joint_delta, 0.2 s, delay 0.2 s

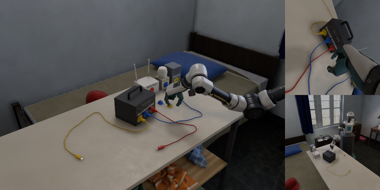R joints 45 21 85 -5 -91 10, 593 -450 90, -10 -22 -97, 91 -42 0, 16, tips 15 25 124, 15 69 125, 7 43 74, -10 40 66, -22 39 59. Torso joints 244. Base. Camera 960 557 767, -18 -84 -51, -98 21 -1

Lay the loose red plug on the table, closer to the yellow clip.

R549349407338506808499t500500500i500501500m499500499r500501499l501500500 B500500500
